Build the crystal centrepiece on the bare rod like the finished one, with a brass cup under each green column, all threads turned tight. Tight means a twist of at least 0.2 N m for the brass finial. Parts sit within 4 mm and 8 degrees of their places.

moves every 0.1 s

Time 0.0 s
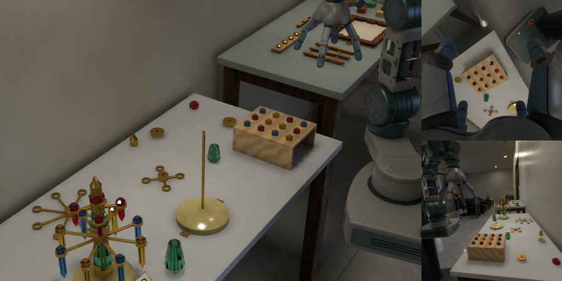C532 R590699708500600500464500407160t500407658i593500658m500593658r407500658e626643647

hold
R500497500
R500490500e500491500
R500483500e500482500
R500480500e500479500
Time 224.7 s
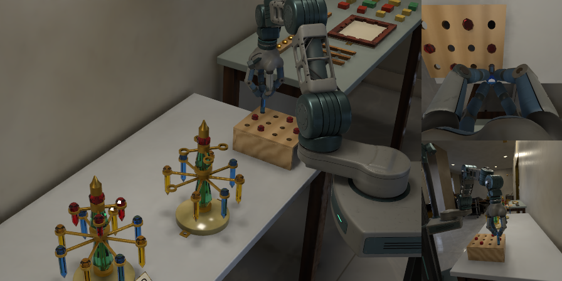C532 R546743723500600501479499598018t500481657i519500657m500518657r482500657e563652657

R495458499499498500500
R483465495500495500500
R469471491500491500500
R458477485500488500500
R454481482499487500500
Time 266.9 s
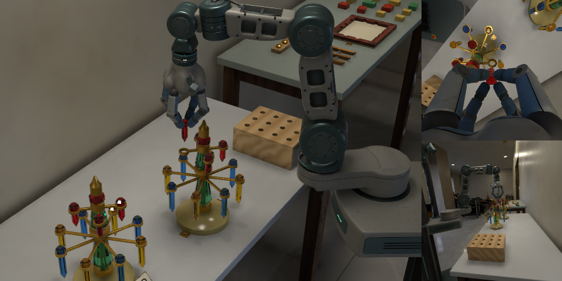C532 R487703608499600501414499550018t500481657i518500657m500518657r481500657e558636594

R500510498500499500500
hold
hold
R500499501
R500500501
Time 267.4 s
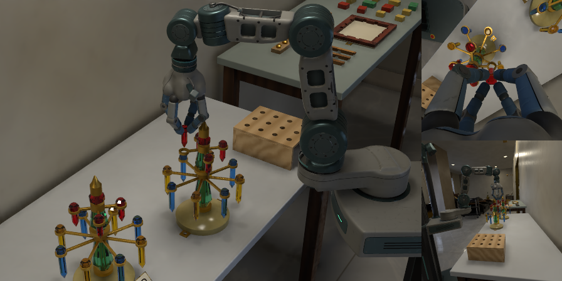C532 R486706607499600501413499549018t500481657i518500657m500518657r481500657e557636593

R500504501499500500500
R500508501
R499511501
R500511501
R500512500i492499497r507499497
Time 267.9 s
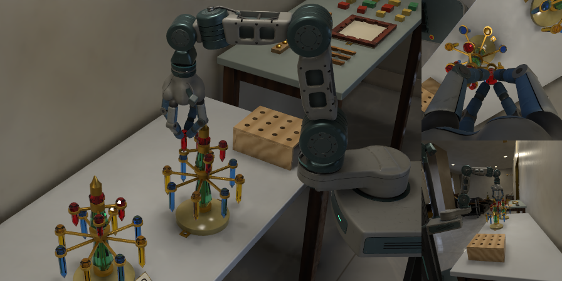C532 R486710607499600500413500549018t500481657i518500657m500518657r481500657e557636594

R500514500i492499497r507499497
R500518500i492499497r507499497
R500521501i492499496r508499497
R500517501i492499496r508499497
R500512500t500503498i494499497m500494497r506499497
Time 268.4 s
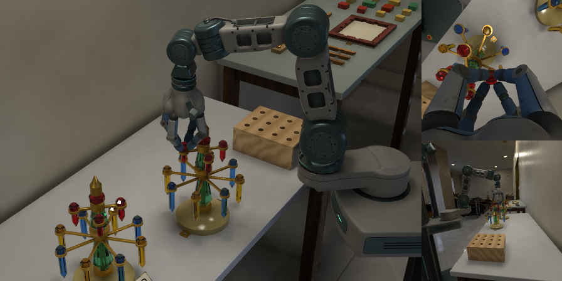C532 R486720608500600500413500550018t500481657i518500657m500518657r481500657e555637594

Rt500501499i498500499m500498499r502500499
Rt500499500i501500500m500501500r499500500
Rt500497500i503500500m500503500r497500500
R500499500t500496500i504500500m500504500r496500500
hold
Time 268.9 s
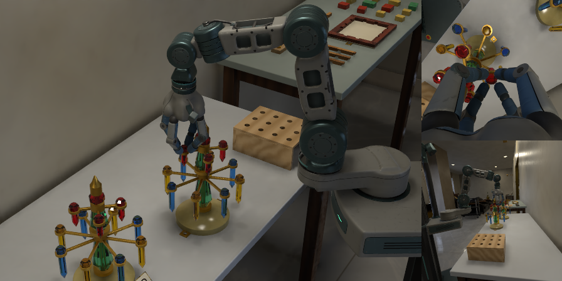C532 R486721607499600500413500550022t500479656i520500657m500520657r479500657e555637594

Ri503500500m500503500
R500498500t500499501i503500500m500503500r498500500
R500490500t500499501
R500479501
R499470502
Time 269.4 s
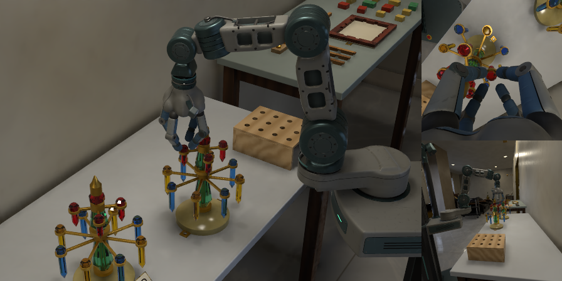C532 R486716608499600500413499549030t500475657i525500657m500525657r476500657e556636594

R495466504t500494500i506500500m500506500r493500500
R486468512t500483500i517500500m500517500r482500500
R478473523
R476482536t500489500
R480490544i505500500m500505500
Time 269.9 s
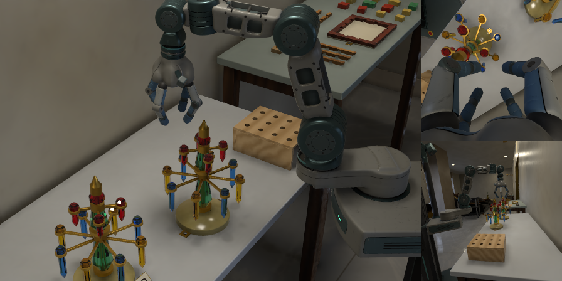C532 R478701617499600500413500549062t500459657i540500657m500540657r459500657e549639600

R492497549
R504502551
R516505550500500500500
R524506547
R529506544
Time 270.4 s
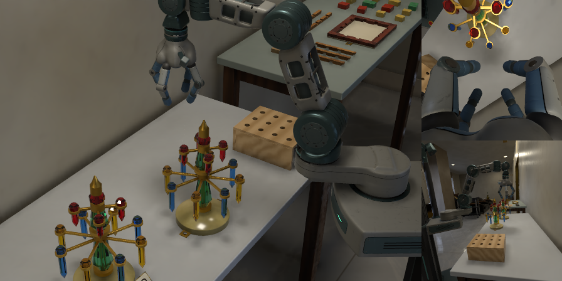C532 R481702643500600499413500549064t500458658i542500657m500541657r458500657e547640613

R531505542
R529503540
R524501537
R515500529
R507500519
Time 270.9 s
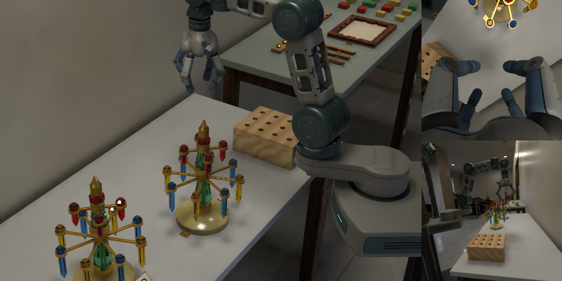C532 R494704662500600499413500549064t500458658i542500657m500541657r458500657e553639621

R502500509
hold
hold
hold
hold
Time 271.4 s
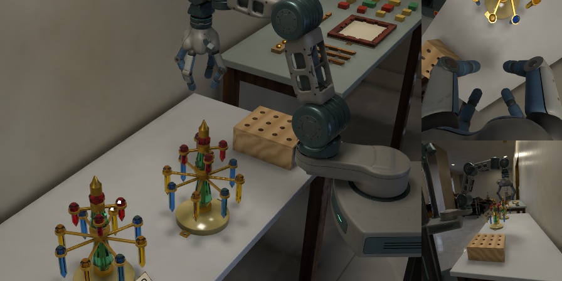C532 R495704666500600500413500549064t500458658i542500657m500541657r458500657e553639622

hold
hold
hold
hold
hold
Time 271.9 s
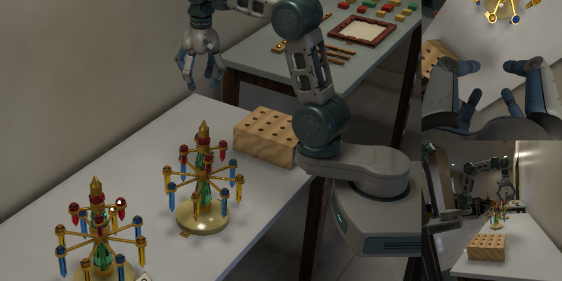C532 R495704665500600500413500549064t500458658i542500657m500541657r458500657e553639622

hold
hold
hold
hold
hold
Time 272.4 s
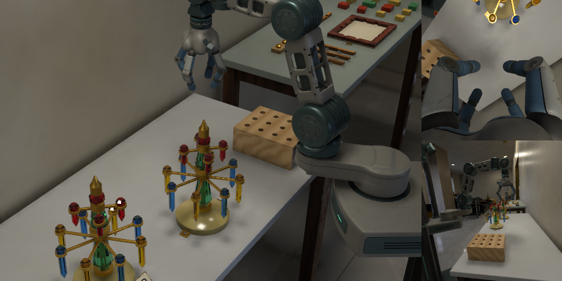C532 R495704665500600500413500549064t500458658i542500657m500541657r458500657e553639622

done
